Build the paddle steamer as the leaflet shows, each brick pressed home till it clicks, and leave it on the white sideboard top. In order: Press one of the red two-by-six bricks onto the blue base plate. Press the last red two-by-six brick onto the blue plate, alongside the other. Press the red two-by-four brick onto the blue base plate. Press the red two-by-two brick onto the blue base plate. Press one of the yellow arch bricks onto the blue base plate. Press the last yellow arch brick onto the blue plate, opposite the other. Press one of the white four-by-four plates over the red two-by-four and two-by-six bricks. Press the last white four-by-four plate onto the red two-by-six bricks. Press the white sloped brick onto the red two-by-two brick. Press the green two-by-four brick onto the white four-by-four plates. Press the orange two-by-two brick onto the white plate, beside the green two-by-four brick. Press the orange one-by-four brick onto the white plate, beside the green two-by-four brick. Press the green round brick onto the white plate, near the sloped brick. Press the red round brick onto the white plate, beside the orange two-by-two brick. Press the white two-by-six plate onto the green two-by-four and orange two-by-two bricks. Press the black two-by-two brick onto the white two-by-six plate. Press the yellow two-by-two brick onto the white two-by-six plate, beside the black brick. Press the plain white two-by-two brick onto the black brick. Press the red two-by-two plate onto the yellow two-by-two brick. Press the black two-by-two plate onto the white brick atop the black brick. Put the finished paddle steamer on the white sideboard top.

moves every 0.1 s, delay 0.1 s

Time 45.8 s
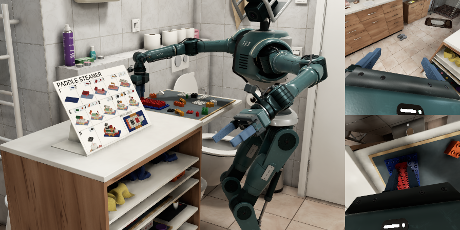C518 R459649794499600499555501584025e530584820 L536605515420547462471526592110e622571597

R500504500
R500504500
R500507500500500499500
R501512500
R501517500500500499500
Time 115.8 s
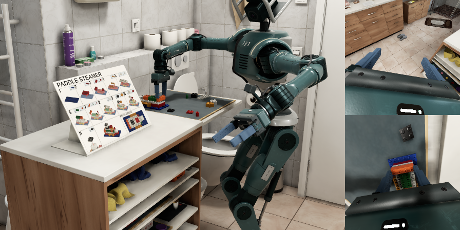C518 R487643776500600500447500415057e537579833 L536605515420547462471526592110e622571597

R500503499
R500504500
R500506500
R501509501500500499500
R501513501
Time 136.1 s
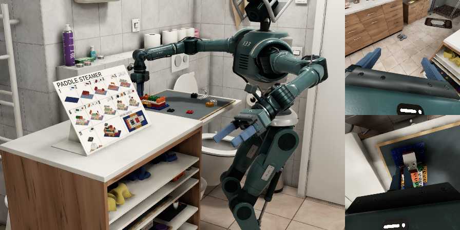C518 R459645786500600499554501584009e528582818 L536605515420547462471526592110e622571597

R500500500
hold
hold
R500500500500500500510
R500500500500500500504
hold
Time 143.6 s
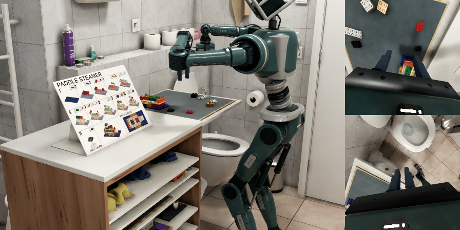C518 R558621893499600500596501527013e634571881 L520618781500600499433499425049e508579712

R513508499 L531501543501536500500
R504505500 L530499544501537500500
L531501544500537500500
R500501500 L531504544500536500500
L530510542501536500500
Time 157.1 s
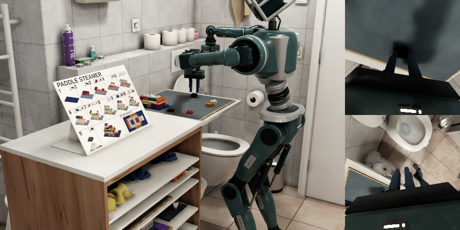C518 R562623892500600500596500526013e637573881 L534650830500600500406500535029e522591756

L500506499499507499500
L500508499499506499500
L500508500
hold
L500502500
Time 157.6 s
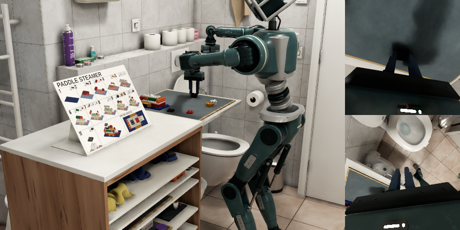C518 R563623892500600500596500526013e637573881 L534653830500600500409500541029e522592756

hold
L500502500500500500471
hold
hold
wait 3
L500493500
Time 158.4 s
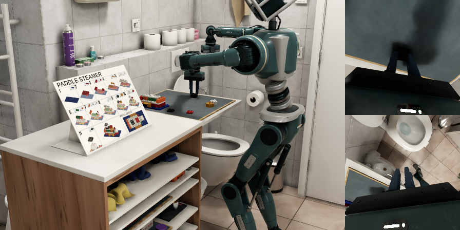C518 R563623892500600500596500526013e637573881 L534653830500600500409500542025e522592756

L499482499
L494465496500501500500
L488455490500502500500
L477457481500503500500
L467466472
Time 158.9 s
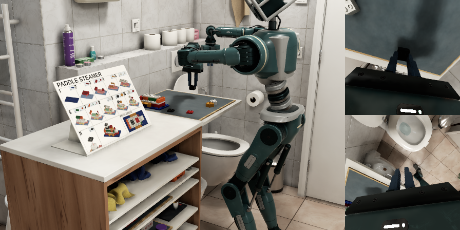C518 R563623892500600500596500526013e637573881 L529636825500600500410500544025e518584752

L459480465500503499500
L456490461500503500500
L455498460499503500500
L454499461499503500500
L454500461500504500500
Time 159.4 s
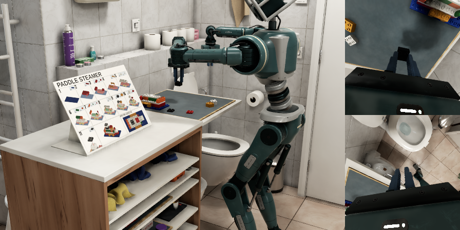C518 R562623892500600500596500526013e637573881 L506630806501600500413501549025e510581732

L454501460500504500500
L454502460500503500500
L455503462500502500500
L461505467500502500500
L469508473
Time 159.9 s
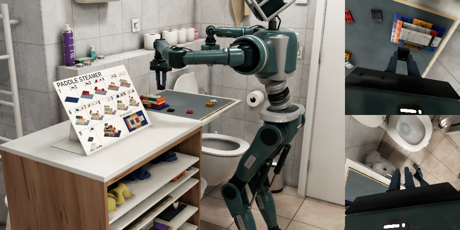C518 R562623892500600500596500526013e637573881 L483631786501600501415501553025e508582716

L482510484
L493510494
L499507499
hold
L500501500
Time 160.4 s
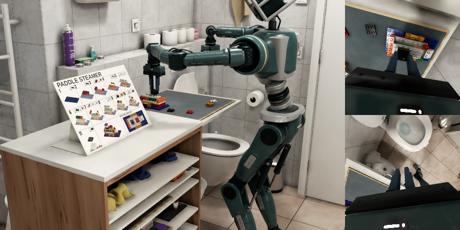C518 R562623892500600500596500526013e637573881 L478635782501600500416501554025e508583713

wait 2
L499501501499501501500
L499503500
L499504500499501501500
L500504500
L500503500
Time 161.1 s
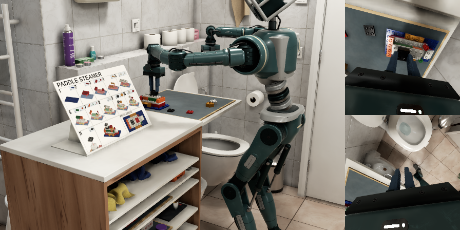C518 R562623892500600500596500526013e637573881 L478637782500600499416500555025e508583714

L501504500
L501507500
L501511499
L501516499499500499500
L501520499
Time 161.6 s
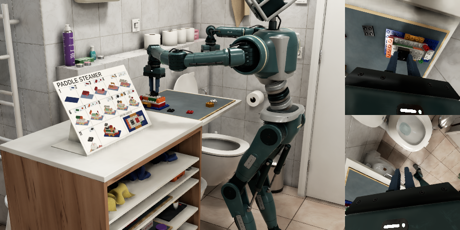C518 R563623892500600500596500526013e637573881 L478637782499600500416499555025e508584714

L501521498
hold
hold
L501510499499500499500
L500501500500500500500
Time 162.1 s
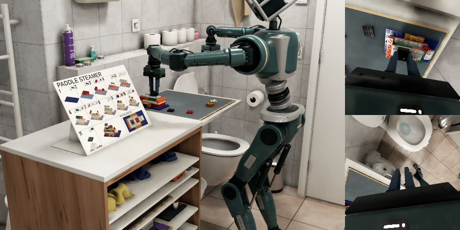C518 R563623892500600500596500526013e637573881 L478637782499600499416499555025e508584714

L500499500
L501498501500500499500
hold
L500500500
L500502500
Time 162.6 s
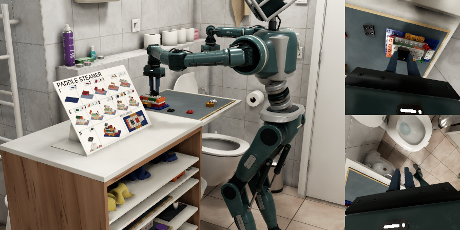C518 R563623892500600500596500526013e637573881 L478637782500600499416500555025e508584714

L500503500
L501502500
L501501500
hold
hold
L500506499
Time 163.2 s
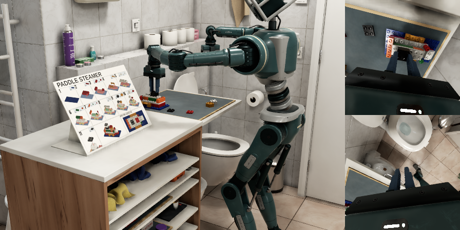C518 R562623892500600500596500526013e637573881 L478637782500600499416500555025e508584714

L500511499
L500515499499500499500
L500517498
hold
L500518498
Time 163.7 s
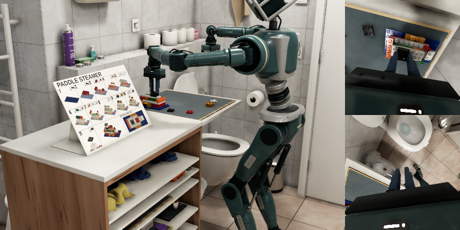C518 R563623892500600500596500526013e637573881 L478638782500600500416500555025e508585714

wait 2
L500509499
L500502500500500500500
L500501500
L500500500500500500510
L500500500500500500504
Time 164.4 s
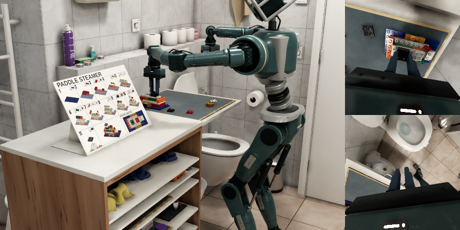C518 R562623892500600500596500526013e637573881 L478638782500600500416500555025e508584714

hold
hold
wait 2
L500492500
L505485500500501500500
L523481500500503500500
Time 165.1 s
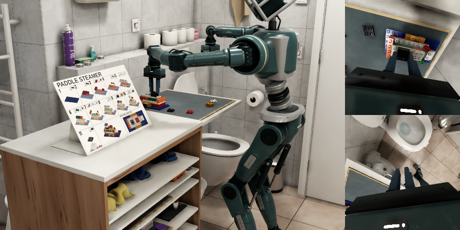C518 R562623892500600500596500526013e637573881 L478636782500600500416500555029e508583713

L542484499500504500500
L554490499500505500500
L559495499500506500500
L561499499499507499500
L561500498499508499500e500498498
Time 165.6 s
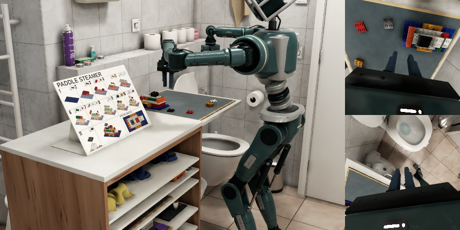C518 R562623892500600500596500526013e637573881 L502630782499600500421499562029e508582708

L562501498500508499500
L562501498500508499500
L561503499500507499500
L560507499500507499500
L556518499500507499500
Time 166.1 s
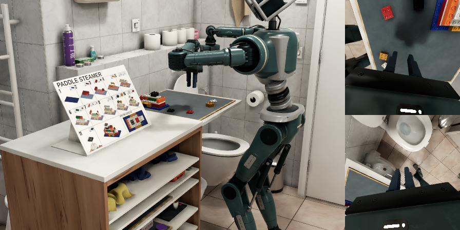C518 R562623892500600500596500526013e637573881 L534631781499600500431499572029e508583713

L548529498500507499500
L532536499500505499500
L518537500500504499500
L507528500
L502517500
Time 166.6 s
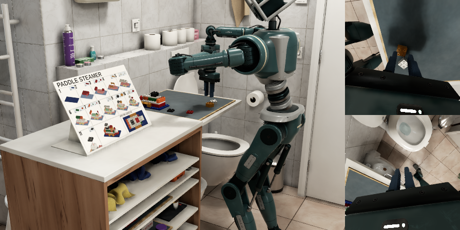C518 R562623892500600500596500526013e637573881 L552647781500600499438500578029e510593719

L500508500
L499504500
hold
hold
hold
